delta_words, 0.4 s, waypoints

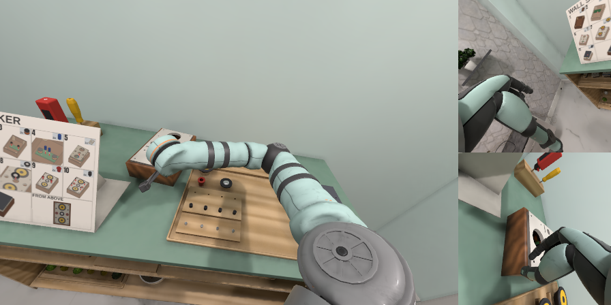R -152 413 377, 11 97 23, -70 -9 71, 7, tips 13 25 104, 13 53 105, 5 36 62. L -580 211 -124, -11 99 8, 80 14 -58, 61, tips 13 11 103, 13 -89 104, 5 -37 63. Base. Head -43 29. Camera 528, 10 62 78, 99 -16 0

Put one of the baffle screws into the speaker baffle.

R right 27 down 23 near 74 tipaway 2 ccw 26 tipright 7 open 3t500498500i500502500m500500500 L right 0 tipaway 0 open 1t500500500i501500500m501501500 B500500500 E501500
